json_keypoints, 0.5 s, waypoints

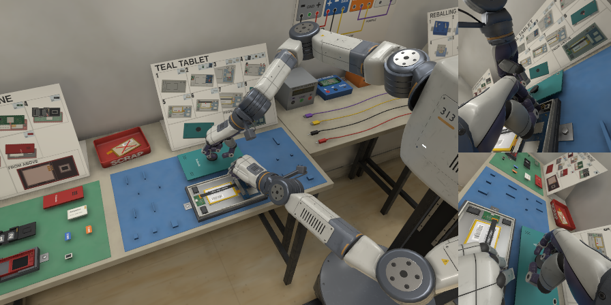R 520 -405 56, 0 0 -100, 93 -37 0, 7, tips 18 31 106, 18 63 108, 6 43 74, -10 40 66, -21 39 60. L 476 -346 23, 18 -54 -82, -26 78 -57, 0, tips 21 -44 80, 18 -47 124, 6 -43 74, -10 -41 66, -22 -39 60. Base. Camera 768 273 772, -28 -67 -69, -92 39 0
{"right": {"points": [520.0, -405.0, 176.1, 507.4, -400.0, 56.1, 532.4, -409.9, 56.1], "thumb": [17.7, 31.2, 106.2], "index": [18.0, 63.0, 108.1], "middle": [6.4, 43.1, 74.3], "ring": [-9.8, 39.9, 66.2], "little": [-21.4, 38.6, 59.6]}, "left": {"points": [454.6, -281.6, 122.4, 473.2, -338.3, 17.7, 478.4, -353.9, 29.0], "thumb": [21.0, -44.0, 80.5], "index": [17.6, -47.4, 124.4], "middle": [6.1, -43.2, 74.4], "ring": [-9.8, -40.5, 66.0], "little": [-22.1, -38.9, 59.7]}, "base": [0.0, 0.0, 0.000]}

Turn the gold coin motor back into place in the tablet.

{"right": {"points": [520.5, -404.7, 175.9, 507.4, -399.8, 55.9, 533.3, -409.8, 55.9], "thumb": [17.6, 31.3, 105.5], "index": [17.7, 63.5, 107.7], "middle": [6.3, 44.1, 74.0], "ring": [-9.9, 39.9, 66.4], "little": [-21.5, 39.6, 59.7]}, "left": {"points": [452.0, -274.3, 121.2, 471.6, -331.0, 16.8, 476.9, -346.6, 28.2], "thumb": [21.1, -44.3, 79.9], "index": [17.4, -48.2, 125.0], "middle": [6.1, -43.2, 74.3], "ring": [-9.9, -40.0, 66.2], "little": [-22.1, -39.0, 60.2]}, "base": [0.3, 0.0, 0.000]}
